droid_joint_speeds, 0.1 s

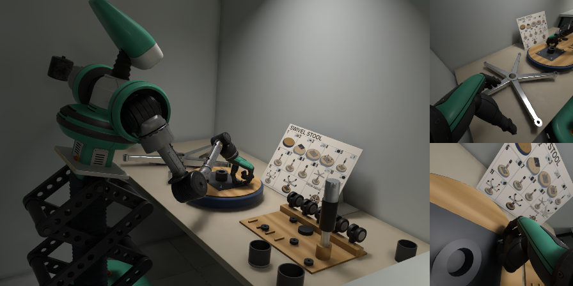R joints 40 17 -38 100 -3 -89 47, 573 -122 60, -3 -12 -99, 97 -23 0, 3, tips 18 33 107, 18 57 108, 6 45 64, -10 42 58, -22 41 52. L joints 79 110 -79 88 147 -68 -45, 371 524 229, -15 -46 -88, -96 29 0, 96, tips 15 12 123, 21 -106 124, 4 -106 125, -12 -107 122, -28 -104 102. Torso joints 142. Base. Camera -479 -1505 761, 52 80 -29, 84 -53 5

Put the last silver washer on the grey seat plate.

[0.00, 0.00, 0.00, 0.00, 0.00, 0.00, 0.00, 0.94, 0.000, -0.010, 0.001, 0.000, 0.010, 0.001, 0.000, 0.000, 0.000, 0.000, 0.000, 0.000, 0.000, 0.000, 0.000, 0.00, 0.00, 0.00, 0.00, 0.00, 0.00, 0.00, 0.00, 0.000, 0.000, 0.000, 0.000, 0.000, 0.000, 0.000, 0.000, 0.000, 0.000, 0.000, 0.000, 0.000, 0.000, 0.000, 0.000, 0.000, 0.000, 0.00]
